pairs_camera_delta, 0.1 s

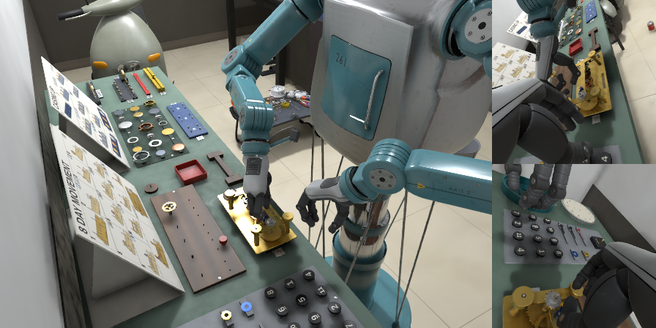R 43 114 900, 19 84 50, -29 54 -79, 5, tips 17 32 106, 18 62 107, 6 43 74. L 156 120 788, 4 81 59, 81 32 -49, 26, tips 15 -27 124, 24 -68 126, 6 -68 125. Base. Camera 717, -4 -81 -59

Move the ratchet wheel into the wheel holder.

R: position x=-1 y=+1 z=+1 rotation rx=-0.3 ry=+0.0 rz=+0.0 grip=+1 thumb thumb_x=+0 thumb_y=+0 thumb_z=+0 index index_x=+0 index_y=+0 index_z=+0 middle middle_x=+0 middle_y=+0 middle_z=+0 | L: position x=+0 y=+0 z=+0 rotation rx=+0.0 ry=+0.1 rz=-0.2 grip=+1 thumb thumb_x=+0 thumb_y=+0 thumb_z=+0 index index_x=+0 index_y=+0 index_z=+0 | base forward=+0 left=+0 turn_left=+0.0
